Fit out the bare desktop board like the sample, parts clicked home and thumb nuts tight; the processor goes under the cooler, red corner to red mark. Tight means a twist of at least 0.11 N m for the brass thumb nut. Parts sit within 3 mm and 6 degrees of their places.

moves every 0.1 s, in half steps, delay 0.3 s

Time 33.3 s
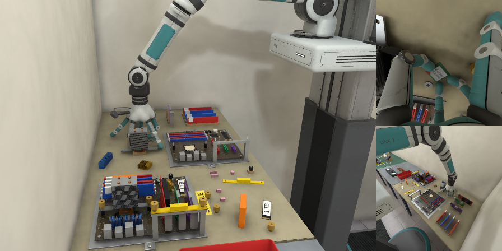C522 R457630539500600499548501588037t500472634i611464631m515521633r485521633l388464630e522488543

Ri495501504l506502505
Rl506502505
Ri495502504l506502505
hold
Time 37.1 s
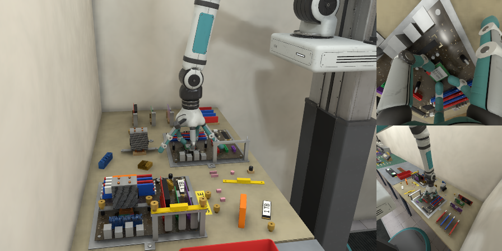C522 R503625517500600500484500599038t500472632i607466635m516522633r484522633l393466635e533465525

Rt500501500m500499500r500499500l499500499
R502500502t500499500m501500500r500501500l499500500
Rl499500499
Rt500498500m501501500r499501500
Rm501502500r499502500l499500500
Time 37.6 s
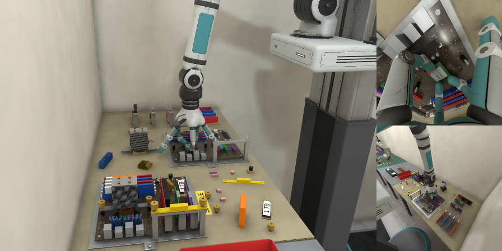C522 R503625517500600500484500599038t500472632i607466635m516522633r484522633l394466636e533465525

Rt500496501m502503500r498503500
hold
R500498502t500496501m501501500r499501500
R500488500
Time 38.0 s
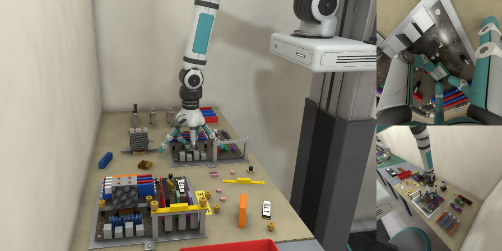C522 R503626517500600500484500599041t500471632i607466635m517523633r483523633l393466635e532465525

R500480500t500497501
R504486498t500501500i502499498l496499497
R504494494i504498496l495498495
Rt500502500i505498496
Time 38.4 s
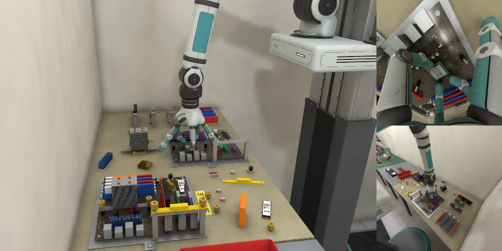C522 R503623517500600500484500599046t500467633i607466635m518524633r482524633l395466636e533464525

Ri504498496l495498495
hold
Rt500502500i502499498m498497500r502497500
Rt500505500m496494500r504494500
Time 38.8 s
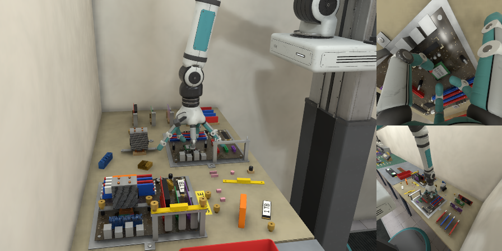C522 R503623515500600500484500599045t500469633i611464631m518524633r482524633l390464632e534463525

Rt500508500m494492500r506492500
Rt500510500m493491500r506491500
Rt500510500m497496500r503496500
Rt500504500m497496500r503496500
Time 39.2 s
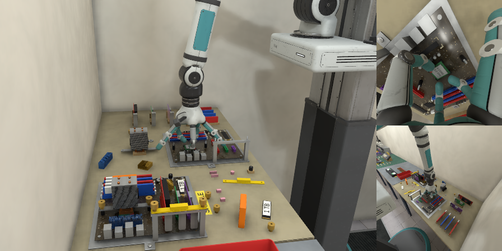C522 R503623516500600500484500599033t500474633i613463629m514520633r486520633l388464630e534463525

Rt500504500
Rt500503497i498501502m497495497r503496497l501500501
Rt500501500i500500501m499499500r501499500l499500499
Rt500500501
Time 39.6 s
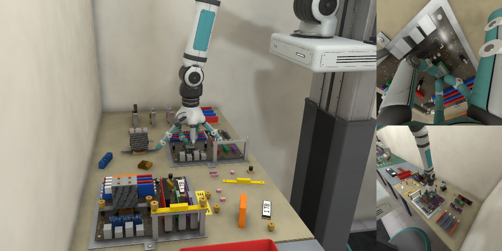C522 R503623516500600500484500599018t500483633i613463629m510514633r490514633l388464630e534463525

R502500502
R502506502
R500510502
R500512502
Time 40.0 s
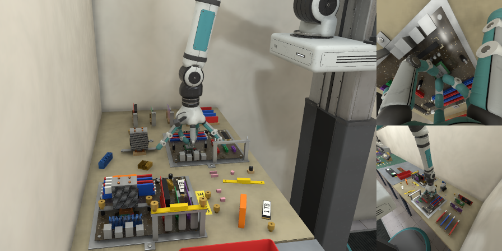C522 R503623516500600500484500599015t500484633i612463630m509512633r491513633l387464629e534463525

R502510502
R502504502
hold
Rm501500500
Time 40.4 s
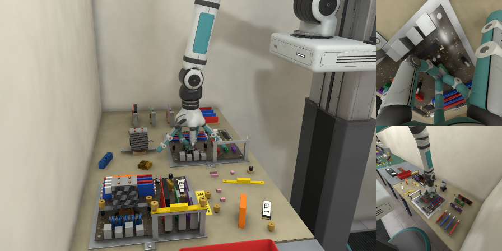C522 R503625516500600500484500599015t500484633i612463630m509512633r491513632l387464629e533465524

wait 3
Rr499500501
hold
hold
Rt500500501
Rm501501501
hold
hold
R500486502r498501501
R500470502
R502458502m500500501r500501500
R502456502m499500500r501500500
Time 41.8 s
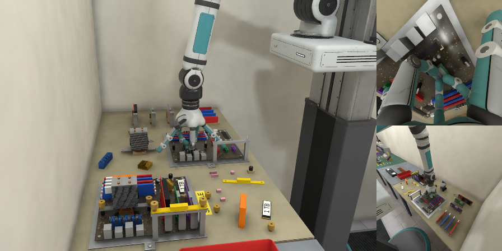C522 R503625516500600500484500599015t500485633i612463630m509512632r491512632l387464629e533464525

R500458502
R502464504t500500499
R502478502
hold
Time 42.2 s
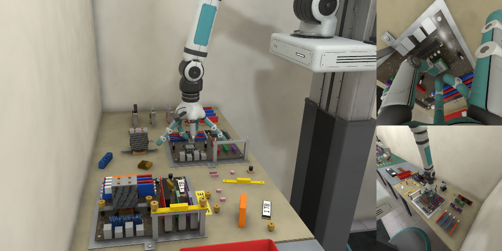C522 R503616515500600500484500599016t500485633i612463630m509513633r491513633l387464629e537457526

hold
hold
Rt500500501
Rt500491507m505507506r495507506
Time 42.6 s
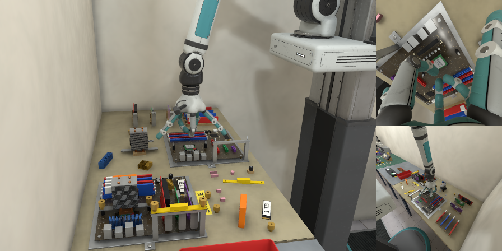C522 R503613515500600500484500599015t500485632i612463630m509513633r491513633l387464629e539455526

Rt500471515m519525516r481525516
Rt500449516m531542516r470542516
Rt500438506m536550506r464550506
Rm526536498r474536498
Rt500477496m515520496r485520496
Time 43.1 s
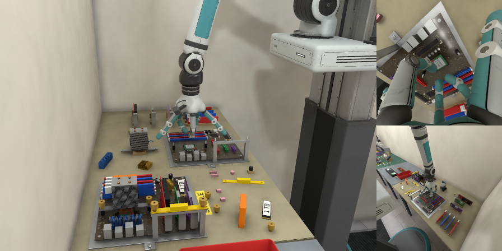C522 R503613515500600500484500599053t500465645i612463630m520528645r480528645l387464629e539455526

hold
Rt500498499m502503499r498503499
Rt500503500i501500499m500500499r500500499
R500482502500496500500t500511500m497496500r502497500
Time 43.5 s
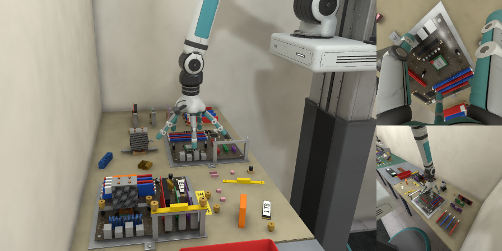C522 R503613515500600500484500599158t500411647i612463630m552572647r448571647l387464629e539455526

R500462502500490500500t500513500m496494500r504494500
R496434500500480500500t500510500m495492500r506492500
R490410496500468500500t500506499m494492499r506492499
R476398491500456500500t500504499m494492499r506492499
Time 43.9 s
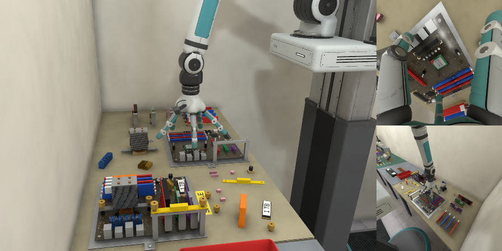C522 R503610515500600500482500598154t500418647i611464631m551570647r449570647l387464629e541452527

R463396485500448500500t500504500m494492500r506492500
R443406476500442498500t500505500m494492500r506492500
R427420469500438498500t500506500m493491500r507491500
R412442461500434500500t500507500m493491500r507491500
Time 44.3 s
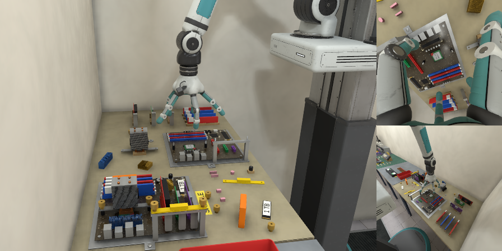C522 R499591514499600500455500589130t500427646i611464631m543559646r457559646l387464629e552440529

R404462458500432500500t500507500m493491500r507491500
R400480456500434500500t500507500m493491500r507491500
R398490454500436500500t500507500m493491500r507490500
R396498454498438500500t500508500m493490500r507490500
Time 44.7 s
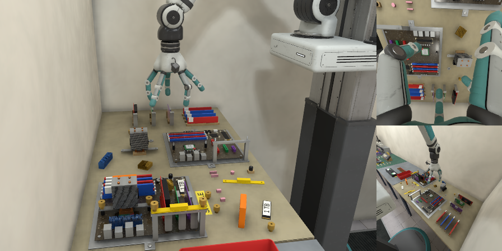C522 R482575506500600500418500558108t500435647i611464631m535549647r465549647l387464629e549442528

R396500456498442502500t500508500m493490500r507490500
R404504460498452502500t500509500m493490500r507491500
R415504463500462502500t500510500m497496500r503496500
R431508469500472502500t500511500m497496500r503496500
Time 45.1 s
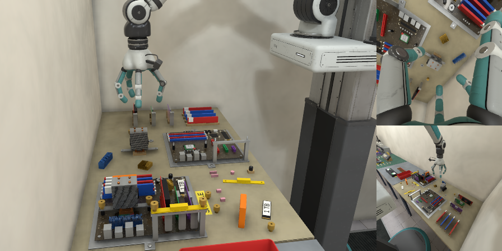C522 R458574495501600500401501512083t500444647i611464631m527538647r473538647l387464629e538458522

R451512478498480502500t500511500r502497500
R471512487498488502500t500503499m498497499r502497499l501500501
Rt500515495i499500500m491487495r509487495l503500503
Rt500503500i502499498m500499500r500499500l500499500
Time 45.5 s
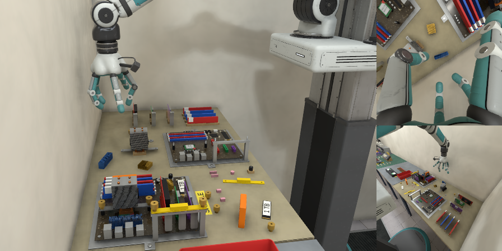C522 R441576487502600500401502485063t500457647i611464631m522531647r478531647l387464629e529478519

R502496504t500500501m501501501r499501501l499500500
Rt500497502m504505502r496505502l499500499
Rm502503501r498503501
Ri501500499l499500499
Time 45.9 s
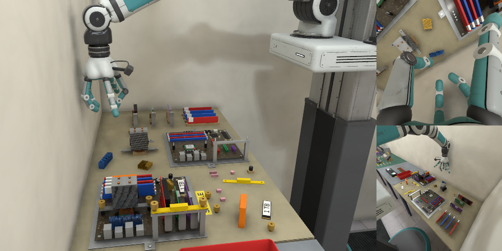C522 R438577486501600500402501482047t500466645i610464632m518525645r482525645l388463630e529480518

Rl497499497
hold
hold
R502500504
R502508504e498516500
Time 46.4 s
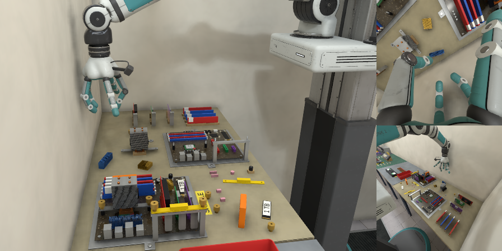C522 R438577486501600500402501482054t500465646i611464631m521528646r479528646l388464630e529480518

R502522504e500528500
R502534502e498540500
R502544502e498546498
R502540502e498544498
R502532502e500538500
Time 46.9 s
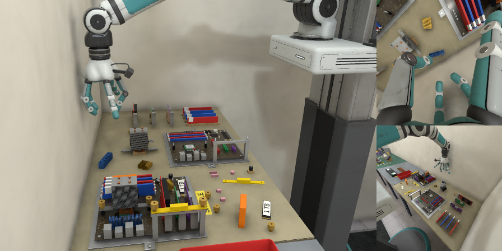C522 R438581486501600500402501482054t500465646i611464631m521528646r479528646l388464630e528485519

R502528502e500536500
R502526502e502536500
R502530502e500538500
R502530504e500536500
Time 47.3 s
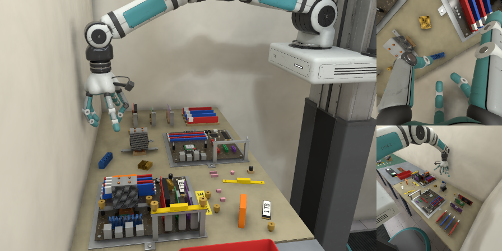C522 R438590486501600500402501482054t500465646i611464631m521528646r479528646l388464630e528493518

R502526504e500534500
R502526502e500536500
R502530502e500538500
R502532502e500538500
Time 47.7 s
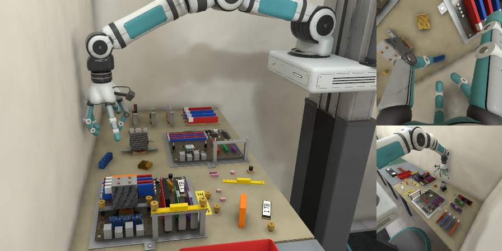C522 R438597486501600500402501482054t500465646i611464631m521528646r479528646l388464630e528500518

R502530502e500538500
R502532502e500540500
R502532502e500540500
R502530502e500538500
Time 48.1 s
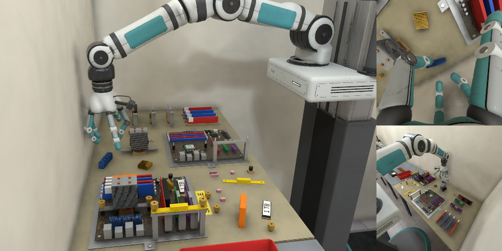C522 R438604486501600500402501482054t500465646i611464631m521528646r479528646l388464630e528507518

R502530502e500538500
R502530502e500538500
R502528504e500536500
R502518504e502530500
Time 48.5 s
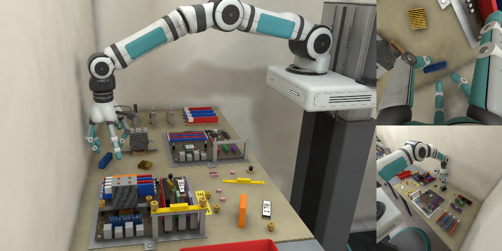C522 R438612486501600500402501482054t500465646i611464631m521528646r479528646l388464630e528515518

hold
hold
hold
hold
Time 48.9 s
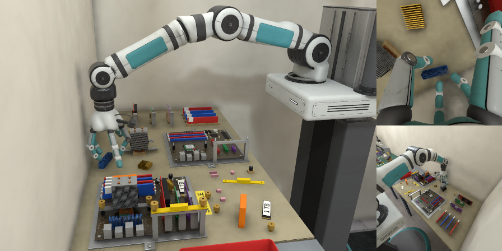C522 R438617486501600500402501482054t500465646i611464631m521528646r479528646l388464630e529520519

hold
hold
hold
hold
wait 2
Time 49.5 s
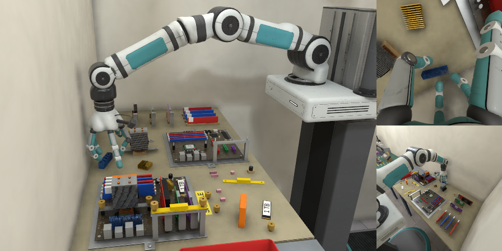C522 R438617486501600500402501482054t500465646i611464631m521528646r479528646l388464630e529520519

R502488502
R504476502500498500500t500498500m501502500r498502500
R510466506500494500500t500494500m503505500r496505500
R518462507500488500500t500491500m505507500r495507500
R530464511500484498500t500490500m507509500r494509500
R539468513498482498500t500489500m507509500r493509500
